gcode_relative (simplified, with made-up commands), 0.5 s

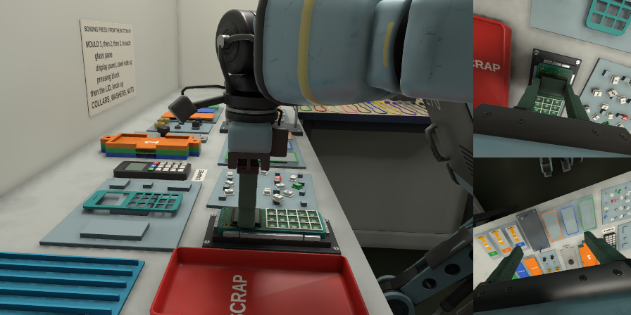R 409 -139 321, 0 0 -100, 0 100 0, 110. L 448 339 37, 1 0 -100, 9 -100 0, 43. Base. Camera 399 785 250, 14 -94 -31, -99 -15 2

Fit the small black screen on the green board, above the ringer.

T2 G91 G1 X0.0 Y0.1 Z0.1 A0.0 B0.0 C0.0 S58.2
